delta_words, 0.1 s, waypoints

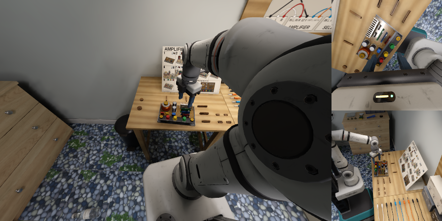R 97 392 391, 0 100 0, 55 0 -84, 59. Base. Head -14 50. Camera 552, 0 77 64, 100 0 0

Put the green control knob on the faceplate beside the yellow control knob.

R down 3 away 1 tipaway 0 B501500500 E502500
